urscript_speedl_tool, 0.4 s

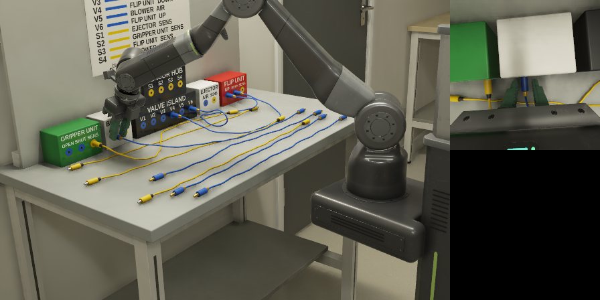R -319 543 1637, -30 92 24, 63 0 78, 26. Base. Camera 589, -1 35 94, 100 4 0

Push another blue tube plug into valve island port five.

speedl(in_tool([-0.033, 0.011, -0.072, -0.01, -0.01, 0.02]), a=5)
rq_move(194)
set_base([0.000, 0.000, 0.000])
